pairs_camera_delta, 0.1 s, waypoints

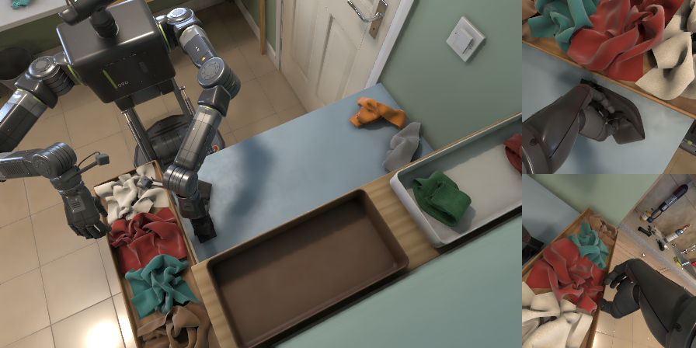R -441 134 916, 4 42 90, 32 85 -41, 30, tips 15 24 124, 21 69 125, 4 69 125, -12 70 122, -28 72 110. L -215 82 1047, 7 -18 98, 6 -98 -19, 18, tips 15 -30 124, 21 -63 125, 4 -63 125, -13 -64 122, -27 -66 109. Base. Camera 1043, -3 -40 -92

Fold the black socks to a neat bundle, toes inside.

R: position x=+0 y=+0 z=+0 rotation rx=+0.0 ry=+0.0 rz=+0.0 thumb thumb_x=+0 thumb_y=+0 thumb_z=+0 index index_x=+0 index_y=+0 index_z=+0 middle middle_x=+0 middle_y=+0 middle_z=+0 ring ring_x=+0 ring_y=+0 ring_z=+0 little little_x=+0 little_y=+0 little_z=+0 | L: position x=+10 y=+27 z=-28 rotation rx=-9.3 ry=-3.4 rz=-8.9 grip=-1 thumb thumb_x=+0 thumb_y=+0 thumb_z=+0 index index_x=+0 index_y=+0 index_z=+0 middle middle_x=+0 middle_y=+0 middle_z=+0 ring ring_x=+0 ring_y=+0 ring_z=+0 little little_x=+0 little_y=+0 little_z=+0 | base forward=-1 left=-1 turn_left=+0.0
